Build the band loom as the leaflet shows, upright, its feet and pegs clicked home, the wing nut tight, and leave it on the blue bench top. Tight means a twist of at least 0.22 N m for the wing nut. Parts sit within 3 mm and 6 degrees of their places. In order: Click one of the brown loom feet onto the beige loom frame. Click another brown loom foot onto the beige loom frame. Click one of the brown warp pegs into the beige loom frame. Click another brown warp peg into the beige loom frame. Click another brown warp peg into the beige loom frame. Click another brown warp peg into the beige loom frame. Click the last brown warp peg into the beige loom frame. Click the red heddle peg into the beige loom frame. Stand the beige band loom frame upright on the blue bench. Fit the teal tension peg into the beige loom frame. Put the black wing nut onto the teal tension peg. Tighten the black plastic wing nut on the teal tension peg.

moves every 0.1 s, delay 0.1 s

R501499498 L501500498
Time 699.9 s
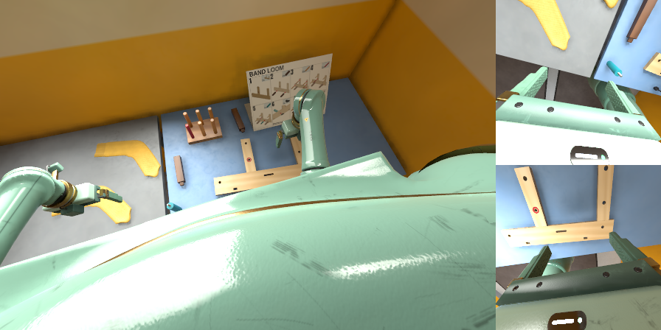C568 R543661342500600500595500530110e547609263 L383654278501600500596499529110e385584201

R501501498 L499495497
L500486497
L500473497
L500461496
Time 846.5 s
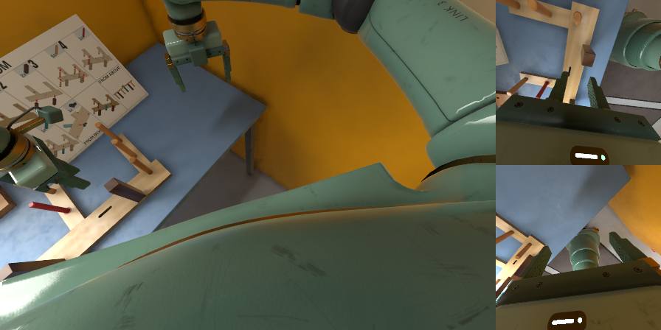C568 R471592348501600500595499530110e538536327 L402603285500600500574501433038e369570218

R499500499501500500500
hold
L497504496500500500540
L495512492500500500540
L491523488500501500540
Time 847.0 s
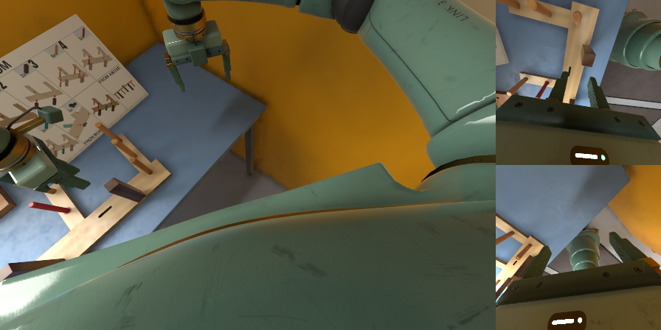C568 R471592349501600501595499530110e538536327 L401603285499600500574501433056e369571216

L487538483499501500539e515526491
L483550479e523534484
L479556478500500500500e529537480
L477557479e532535481
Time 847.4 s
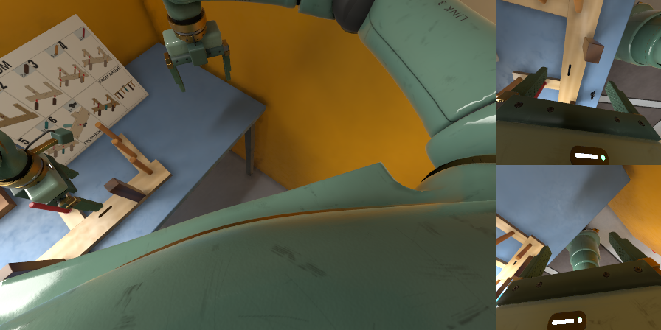C568 R471592349501600501595499530110e538536327 L397617279499600499573500432110e375579208

L477551482501499500500e529528488
L479543486501499499500e523521496
L485534491
L492528495
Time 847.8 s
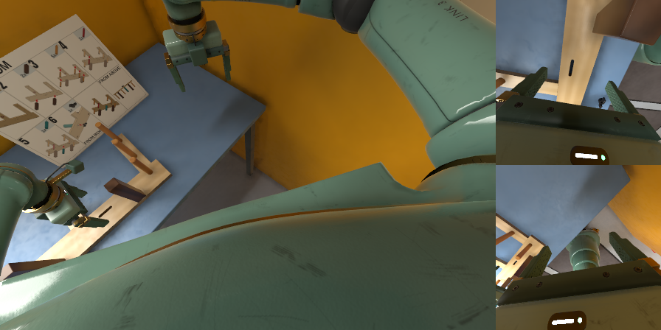C568 R471592349501600501595499530110e538536327 L388637272500600500574500433110e387590196

L496520498
L498514499
L499509499
hold
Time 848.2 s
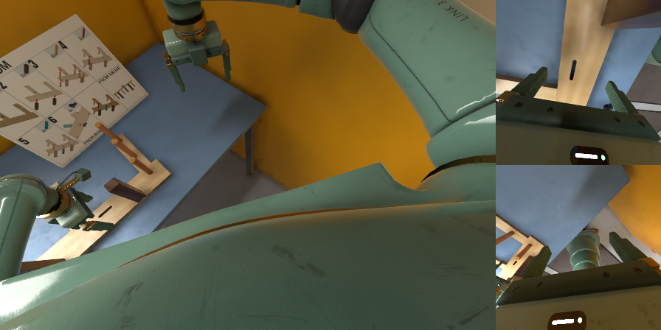C568 R471592349501600501595499530110e538536327 L386646272500600500574500433110e391593196

L499503498
L499503498500499500500
hold
hold
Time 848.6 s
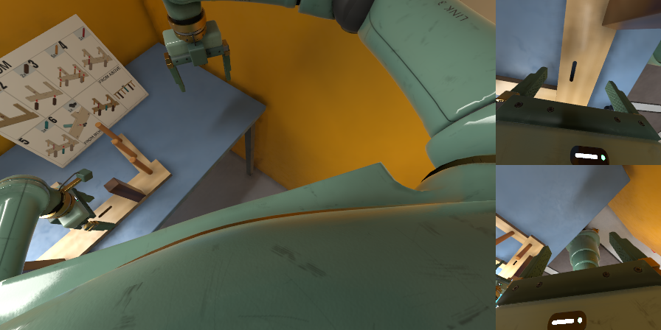C568 R471592349501600501595499530110e538536327 L386646272500600500574500433110e391593196

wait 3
L498503497
L497504496
L497504497
hold
